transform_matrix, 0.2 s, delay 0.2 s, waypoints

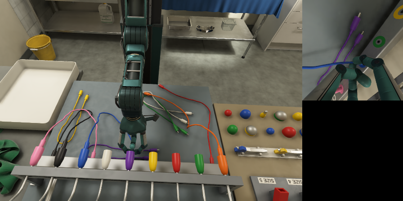R 581 10 906, 54 0 -84, 84 0 54, 16, tips 0 30 107, 8 5 147, -8 5 147. Base. Camera 820 67 1526, -61 0 -79, -3 100 3
matrix: 0.002 0.844 0.536 0.581 1.000 -0.001 -0.002 0.010 -0.002 0.536 -0.844 0.906; gripper: 0.016; thumb: 0.000 0.030 0.107; index: 0.008 0.005 0.147; middle: -0.008 0.005 0.147
base: 0.000 0.000 0.000

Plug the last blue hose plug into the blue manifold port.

matrix: 0.002 0.841 0.541 0.584 1.000 -0.001 -0.002 0.009 -0.001 0.541 -0.841 0.907; gripper: 0.024; index: 0.019 0.011 0.145; middle: -0.019 0.011 0.145
